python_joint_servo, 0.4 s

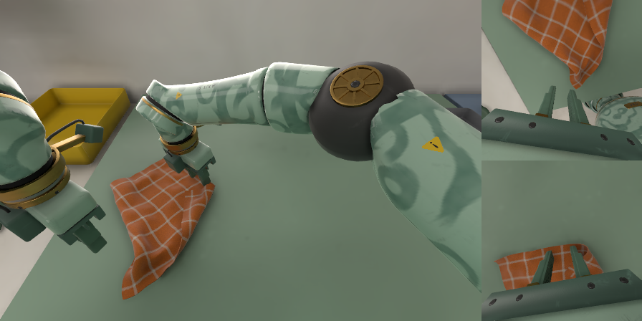R joints 113 -19 -120 53 -96 88 81, 552 99 881, 15 -12 -98, -63 -77 0, 33. L joints 140 58 -119 140 -103 93 17, 351 225 969, 0 0 -100, -50 -86 0, 24. Torso joints 248. Base. Head 0 44. Camera 187 0 1286, 72 0 -69, 0 -100 0
right.servo_j([1.969, -0.340, -2.101, 0.917, -1.682, 1.527, 1.416])
right.gripper.move(0.033)
left.servo_j([2.437, 1.006, -2.084, 2.439, -1.791, 1.626, 0.304])
left.gripper.move(0.024)
torso.move(0.248)
base.move(0.000, 0.000, 0.000)
head.move(0.000, 0.767)

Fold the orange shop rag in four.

right.servo_j([1.969, -0.339, -2.101, 0.920, -1.682, 1.526, 1.418])
left.servo_j([2.451, 1.016, -2.084, 2.424, -1.776, 1.645, 0.243])
head.move(-0.001, 0.769)
